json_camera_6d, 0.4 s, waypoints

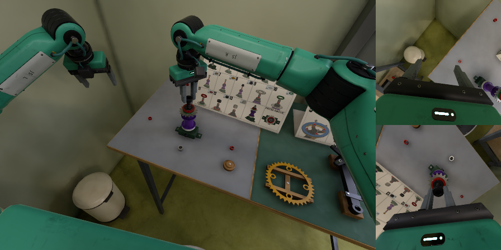R 3 -98 590, 1 69 73, -87 36 -33, 27. L -317 -154 604, -6 40 92, 99 -10 10, 86. Base. Camera 560, 0 -68 -73
{"right": {"position": [0.003, -0.098, 0.590], "rotation": [0.485, 0.630, -0.606, -0.874, 0.359, -0.327], "gripper": 0.027}, "left": {"position": [-0.317, -0.154, 0.604], "rotation": [-0.137, -0.912, 0.386, 0.989, -0.104, 0.104], "gripper": 0.086}, "base": [0.000, 0.000, 0.000]}

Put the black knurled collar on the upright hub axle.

{"right": {"position": [0.001, -0.095, 0.592], "rotation": [0.486, 0.635, -0.601, -0.874, 0.358, -0.329], "gripper": 0.000}, "left": {"position": [-0.317, -0.154, 0.604], "rotation": [-0.137, -0.912, 0.386, 0.989, -0.104, 0.104], "gripper": 0.086}, "base": [0.000, -0.001, 0.000]}
